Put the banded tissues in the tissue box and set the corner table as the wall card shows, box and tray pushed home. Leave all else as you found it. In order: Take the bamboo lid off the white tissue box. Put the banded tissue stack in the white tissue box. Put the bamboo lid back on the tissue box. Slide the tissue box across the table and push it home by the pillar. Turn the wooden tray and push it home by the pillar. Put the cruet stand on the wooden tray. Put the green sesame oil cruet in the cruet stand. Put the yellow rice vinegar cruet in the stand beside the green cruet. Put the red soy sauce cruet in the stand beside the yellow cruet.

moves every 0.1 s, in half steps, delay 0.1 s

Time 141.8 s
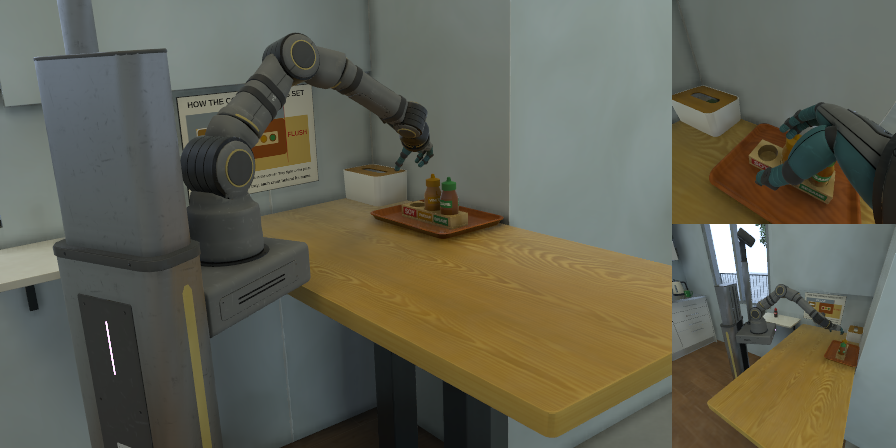C515 R541576659463576554578494562058t513504605i518575606m504574606e481507579

R363498492506474500500
R362498491504474502500
R363498490504476502500
R363498490504476502500
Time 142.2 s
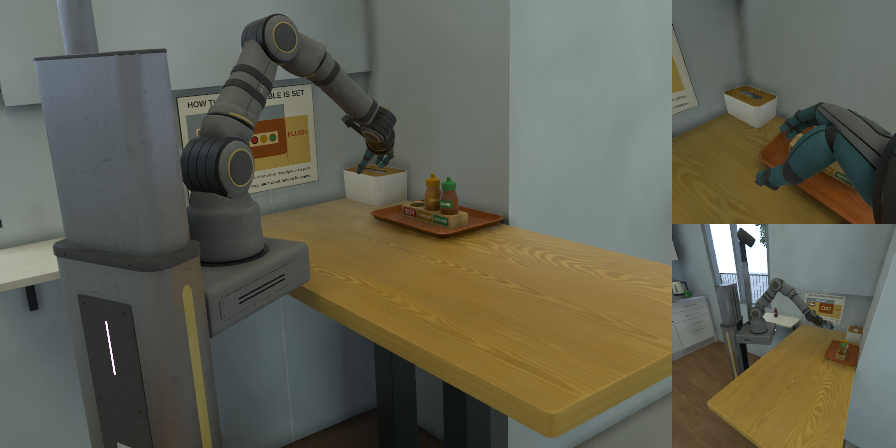C515 R517576657456575550568491573058t513504605i518575606m504574606e473498574

R364498488504476502500
R364496488503476500500
R365496485501476501500
R365494482501478501500
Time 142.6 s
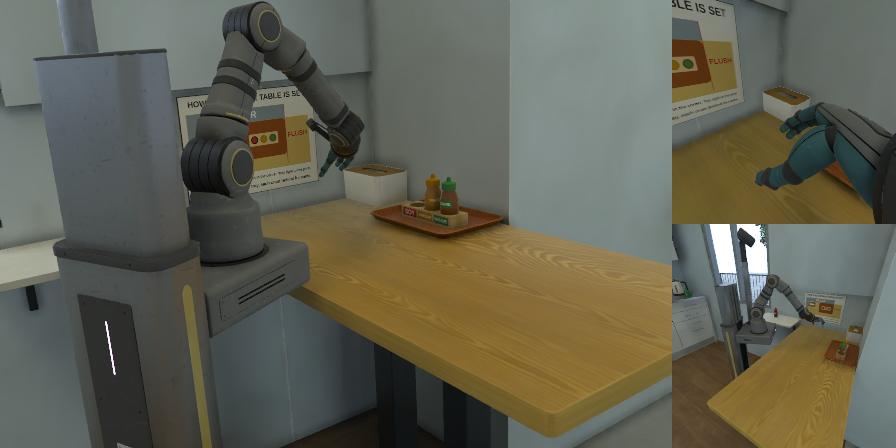C515 R494575655449573546557489581058t513504605i518575606m504574606e466493568

R365494482501478501500
R366494481501478501500
R366494481501476501500
R366494478501476501500
